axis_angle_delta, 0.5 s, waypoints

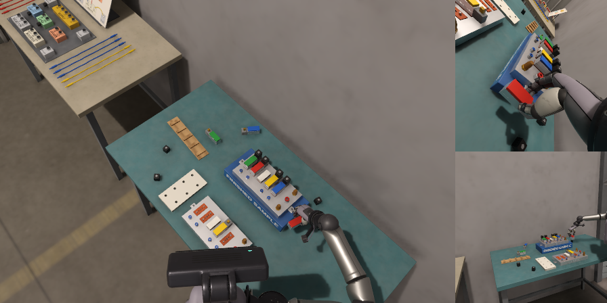R 447 -270 970, 0 -1 -100, 81 59 -1, 20, tips 13 23 104, 19 56 105, 8 55 105, -8 35 47. Base. Camera -93 -13 2323, 51 4 -86, 15 -99 4

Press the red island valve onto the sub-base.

position: -2.5 17.1 1.0; rotation: 0.06 0.02 1.00 7.1; gripper: 0.5; thumb: 0.4 3.3 -1.5; index: -0.2 -1.5 -0.5; middle: -0.3 -1.8 -0.8; ring: 0.0 0.1 0.0
base: 0.0 0.0 0.0
